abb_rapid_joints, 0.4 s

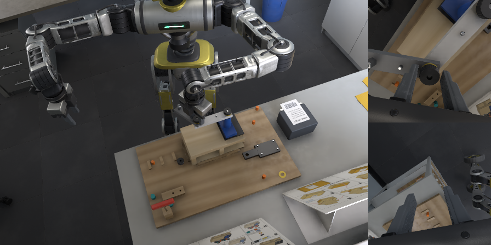R joints 107 67 -93 97 -82 102 120, 431 -366 303, 0 0 -100, -100 0 0, 44. L joints 96 29 -90 102 96 -92 -150, 420 77 247, 0 0 -100, 69 73 0, 36. Torso joints 440. Base. Camera 980 135 1109, -53 -10 -84, -3 99 -10
T_ROB_R: MoveAbsJ [106.6,67.5,-92.8,96.7,-82.1,101.8,119.7], vmax, fine, tool0;
T_ROB_R: g_MoveTo 43.7;
T_ROB_L: MoveAbsJ [96.3,28.6,-89.8,101.9,96.2,-92.1,-149.8], vmax, fine, tool0;
T_ROB_L: g_MoveTo 36.0;
Set_torso [439.9];
Set_base [0.0,0.0,0.0];

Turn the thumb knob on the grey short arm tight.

T_ROB_L: MoveAbsJ [98.4,28.5,-92.3,101.9,97.6,-90.3,-99.0], vmax, fine, tool0;
